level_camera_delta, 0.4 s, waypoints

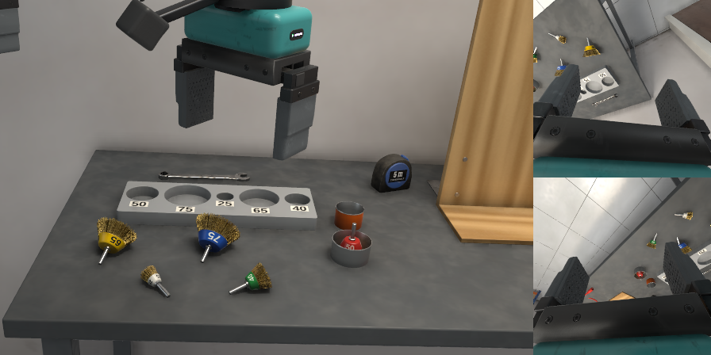R -10 176 486, 0 100 0, -81 0 58, 94. L -337 166 714, 0 100 0, -81 0 58, 94. Camera 485, 3 42 91, 100 -7 0

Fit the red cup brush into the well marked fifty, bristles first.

R522526537507499495442 L500500500
